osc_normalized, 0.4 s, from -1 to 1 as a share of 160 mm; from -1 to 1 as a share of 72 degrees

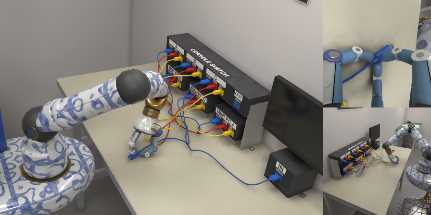R 369 -38 5, -44 -23 -87, -79 56 25, 16, tips 0 -16 131, 14 9 132, -13 8 132. Base. Camera -123 -1023 909, 43 73 -53, 88 -47 7

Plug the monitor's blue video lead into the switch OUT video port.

[-0.001, -0.003, -0.005, 0.000, 0.000, 0.000, 0.87, 0.000, 0.035, 0.001, -0.019, -0.013, -0.002, 0.026, -0.016, 0.001, 0.000, 0.000, 0.000]
